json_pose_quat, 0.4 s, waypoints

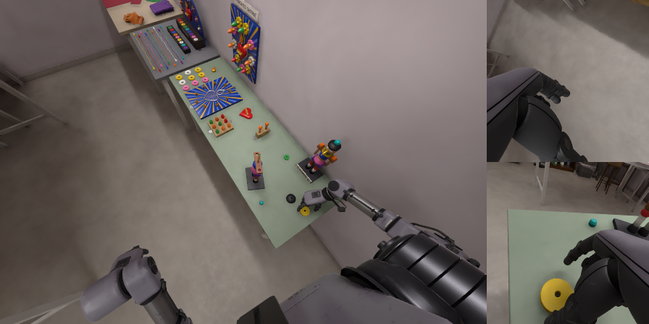R 163 -386 43, -27 14 -95, 55 84 -3, 50, tips 15 3 126, 25 93 126, 5 43 74, -11 40 66, -27 38 59. L 276 329 274, -34 28 -90, -93 1 36, 96, tips 15 12 123, 26 -105 124, 5 -106 125, -16 -106 122, -40 -102 103. Base. Head -28 66. Camera 213 -28 935, 36 -19 -91, -47 -88 0
{"right": {"position": [0.163, -0.386, 0.043], "rotation": [0.153, -0.284, -0.946, -0.030], "gripper": 0.050, "thumb": [0.015, 0.003, 0.126], "index": [0.025, 0.093, 0.126], "middle": [0.005, 0.043, 0.074], "ring": [-0.011, 0.040, 0.066], "little": [-0.027, 0.038, 0.059]}, "left": {"position": [0.276, 0.329, 0.274], "rotation": [0.032, 0.665, -0.711, -0.224], "gripper": 0.096, "thumb": [0.015, 0.012, 0.123], "index": [0.026, -0.105, 0.124], "middle": [0.005, -0.106, 0.125], "ring": [-0.016, -0.106, 0.122], "little": [-0.040, -0.102, 0.103]}, "base": [0.000, 0.000, 0.000], "head": [-0.487, 1.150]}

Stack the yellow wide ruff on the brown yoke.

{"right": {"position": [0.163, -0.385, 0.027], "gripper": 0.041, "thumb": [0.015, 0.008, 0.117], "index": [0.024, 0.084, 0.118], "ring": [-0.012, 0.041, 0.065], "little": [-0.028, 0.038, 0.059]}}
